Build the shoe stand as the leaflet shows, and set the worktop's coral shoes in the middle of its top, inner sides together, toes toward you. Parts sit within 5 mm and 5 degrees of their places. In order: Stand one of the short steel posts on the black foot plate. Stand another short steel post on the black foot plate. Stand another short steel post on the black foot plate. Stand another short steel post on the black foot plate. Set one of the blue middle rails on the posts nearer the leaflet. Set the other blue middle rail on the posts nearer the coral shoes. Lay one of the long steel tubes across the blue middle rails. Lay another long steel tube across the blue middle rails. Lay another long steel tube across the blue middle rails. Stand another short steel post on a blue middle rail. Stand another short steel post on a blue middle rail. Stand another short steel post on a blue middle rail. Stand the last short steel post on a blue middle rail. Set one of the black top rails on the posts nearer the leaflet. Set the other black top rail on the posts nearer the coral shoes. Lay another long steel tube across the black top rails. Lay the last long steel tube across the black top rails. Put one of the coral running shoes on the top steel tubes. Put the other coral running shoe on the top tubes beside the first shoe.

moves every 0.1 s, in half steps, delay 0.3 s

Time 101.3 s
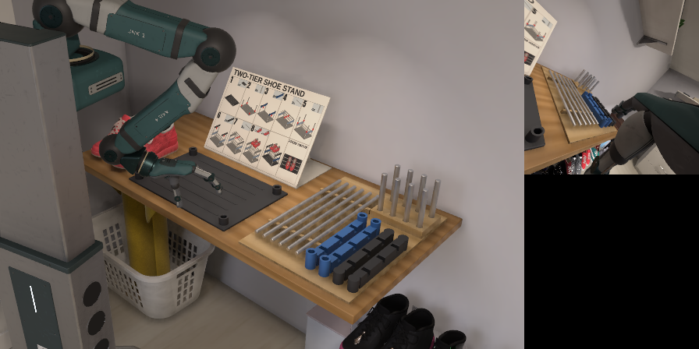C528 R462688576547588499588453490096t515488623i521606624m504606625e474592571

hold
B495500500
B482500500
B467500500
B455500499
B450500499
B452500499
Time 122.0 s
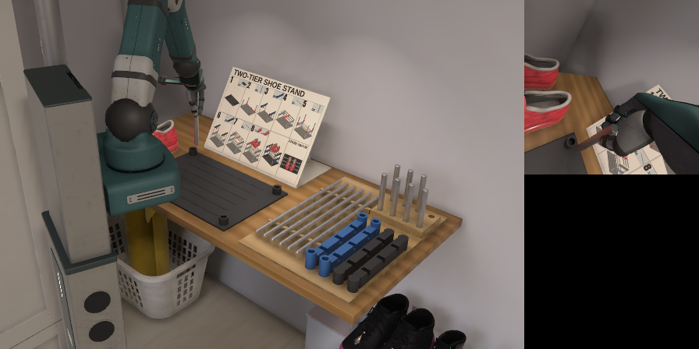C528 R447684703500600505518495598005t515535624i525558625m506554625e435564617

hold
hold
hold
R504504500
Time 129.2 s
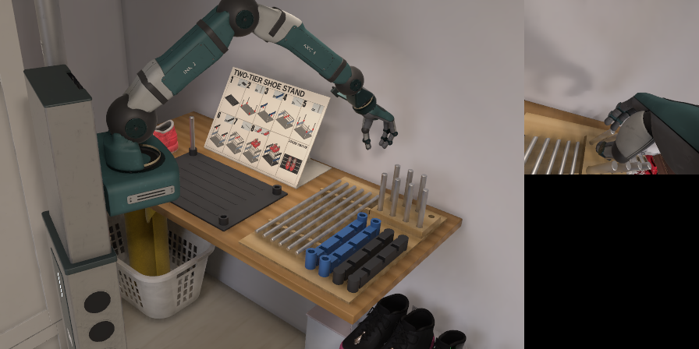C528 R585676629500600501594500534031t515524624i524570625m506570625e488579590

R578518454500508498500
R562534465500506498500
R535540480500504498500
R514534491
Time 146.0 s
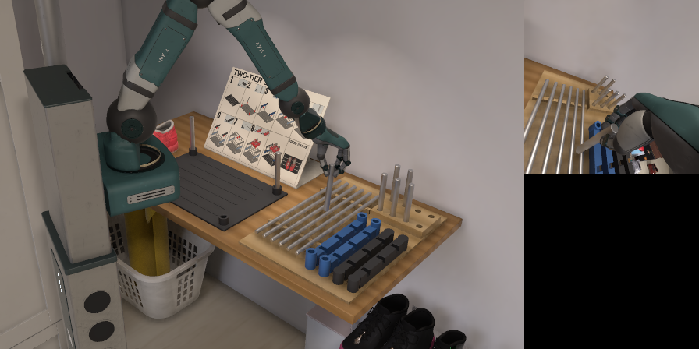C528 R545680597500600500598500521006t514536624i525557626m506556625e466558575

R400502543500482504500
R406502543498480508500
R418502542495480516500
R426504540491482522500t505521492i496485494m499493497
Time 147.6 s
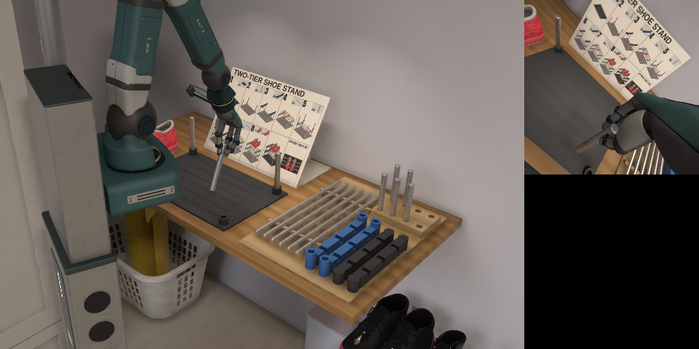C528 R472682628478594473560535572006t515536624i523558626m505555625e438549581

R407500553504466500500
R407500551506468498500
R409500547510468499500
R412500546512470499500
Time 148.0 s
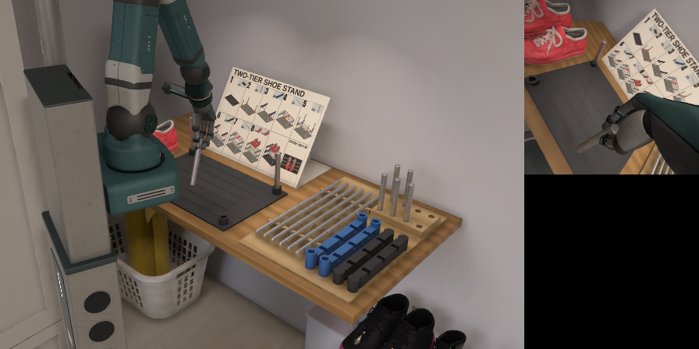C528 R455682638486593467538536585006t515536624i523558626m505555625e435550584

R414500544516472499500
R414502544518472499500
R416502542520474499500
R418500540522476501500
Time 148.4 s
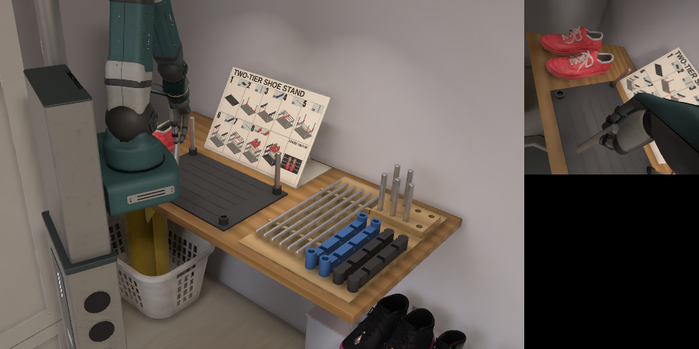C528 R438682648495596472518529594006t515536624i523558626m505555625e431550587

R420500538522478501500
R422502536522478503500t504521492i497482492m501496498
R424506536520480503500
R430510532518484503500
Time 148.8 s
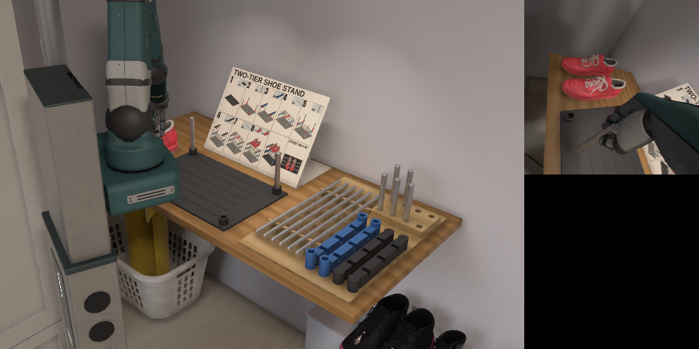C528 R422683657500599486500514599006t515536624i523558626m505555625e427551590

R449520523512488503500
R469526514504494502500
R484518507
hold
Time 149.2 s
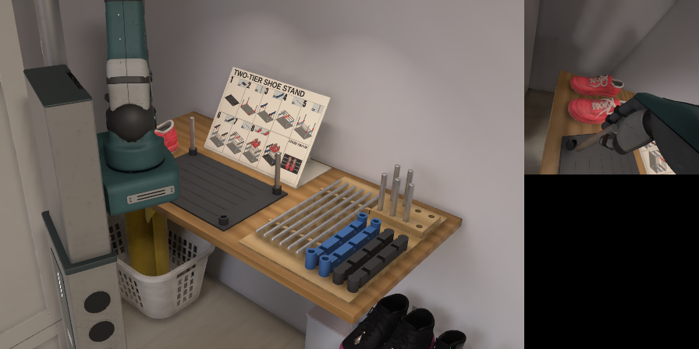C528 R408684664500600499486501599006t515536625i525557626m507556625e422553596

hold
hold
hold
R502504500
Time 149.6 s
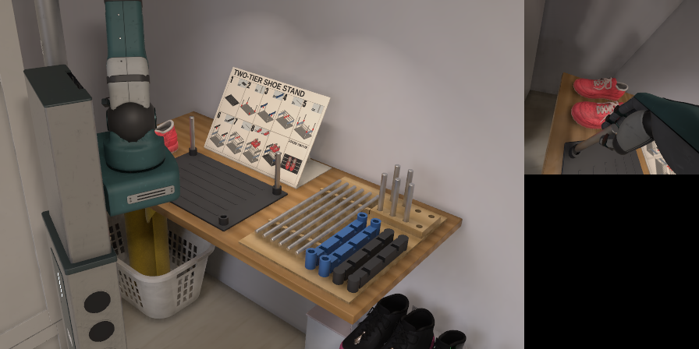C528 R405688666499600499484501599006t515536625i525557626m507556625e420555602

R504508498
R504510498
R502510500
R500510500
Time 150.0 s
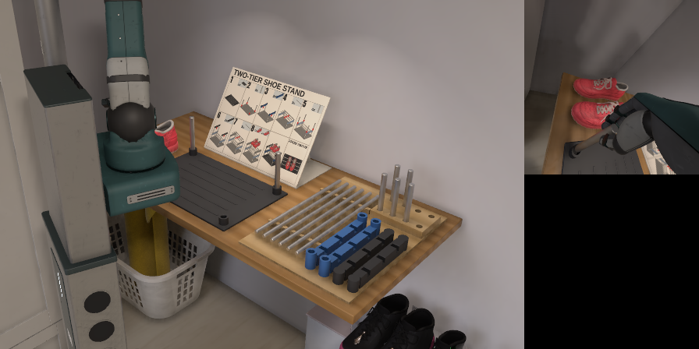C528 R405688666499600499485500599006t515536625i525557626m507556625e420555602

R500510500
R500508500
R500508500
R500506496
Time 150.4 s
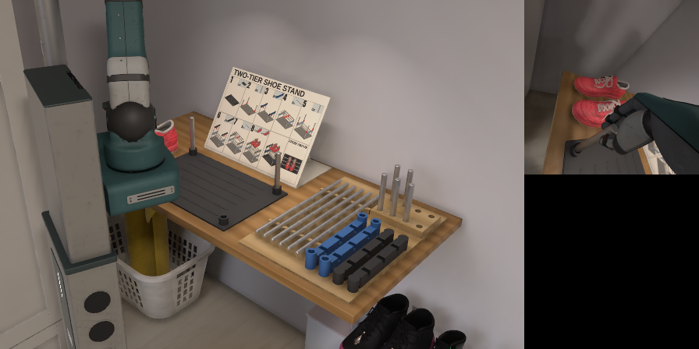C528 R406691665499600499485501599006t515536625i525557626m507556625e420556604

R498504494
R498504494t505521492m500496499
R498506494500498500500
R498508496
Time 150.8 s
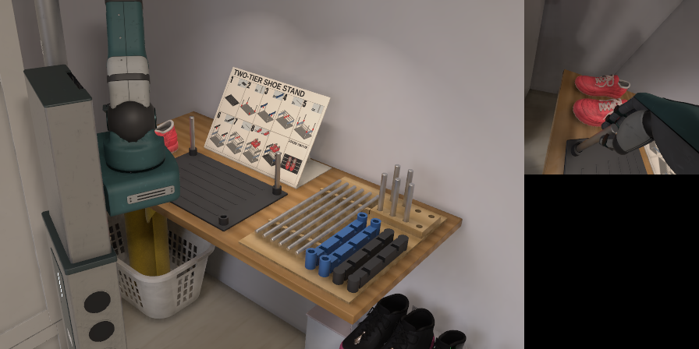C528 R406692665499600499485500599006t515536625i525557626m507556625e420557606

R498512498
R500514498
R500514498
R500508500
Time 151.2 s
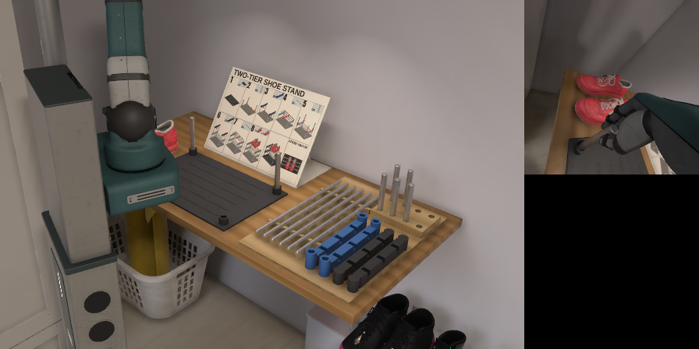C528 R405694664499600500484500599006t516536625i525557626m507556625e419558607

hold
hold
R500500500
hold
hold
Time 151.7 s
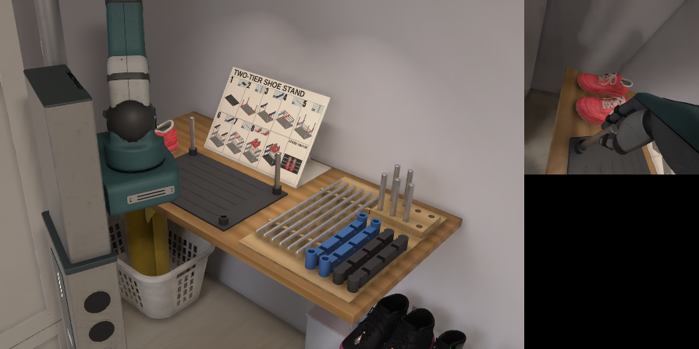C528 R405696664499600500484500599006t516536625i525557626m507556625e419559610

hold
R500500500
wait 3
R500500500500500500500t503515495i497488495m500498499
Rt501504499i499496499m500499500
Rt500499500i500501500m500501500
Rt500497500i500503500m500504500
Rt500495500i500505500m500507500
Rt500488499i501512499m500515499
Rt500491500i499510500m500511500
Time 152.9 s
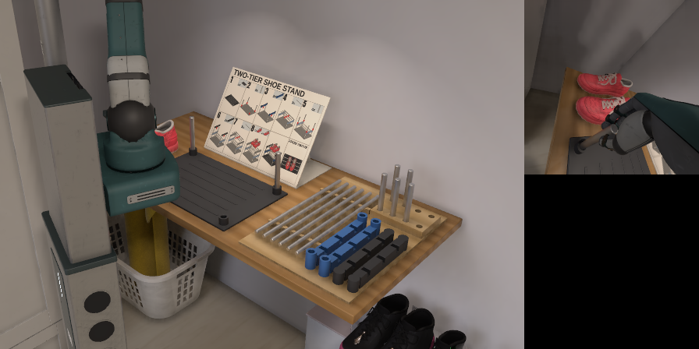C528 R406695664499600500484500599008t515534625i525559626m507556626e419559610

Rt500495500i499505500m500506500
hold
Ri499499500
R500496500
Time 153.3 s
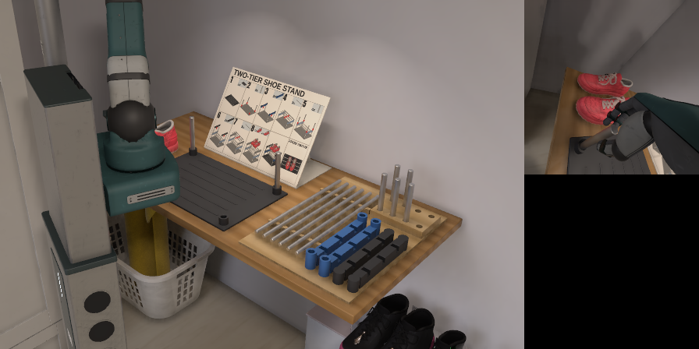C528 R406696664499600500484500599029t515525624i526569625m507569625e419559610

R500478498
R498458498
R498438498
R506432496498502500500
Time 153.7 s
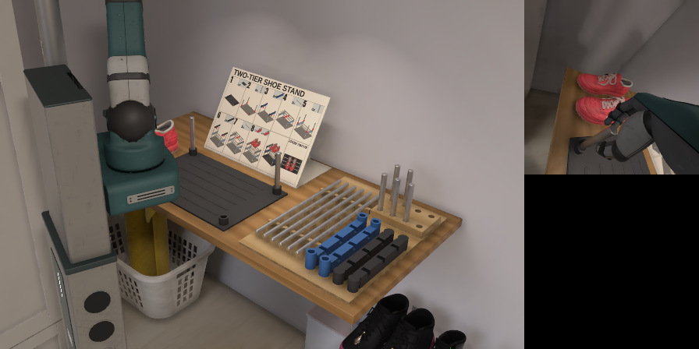C528 R406695664499600499484500599031t515524625i524569626m507570625e419559609

R531440490496510500500
R555458483494516500500
R571478480488522499500
R579494478484526499500
